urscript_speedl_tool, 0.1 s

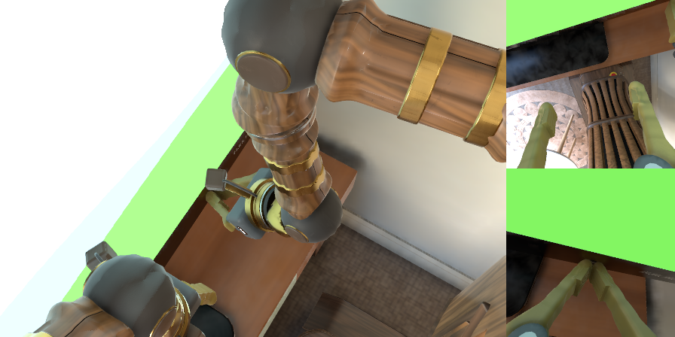R -84 811 311, -59 71 38, 54 0 84, 0. L -116 673 91, 0 100 0, 53 0 85, 100. Camera 1374, -4 92 40, 100 4 0

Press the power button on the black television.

speedl(in_tool([0.000, 0.000, 0.000, 0.00, 0.00, 0.00]), a=5) # right
rq_move(255) # right
speedl(in_tool([0.000, 0.000, 0.000, 0.00, 0.00, 0.00]), a=5) # left
rq_move(0) # left
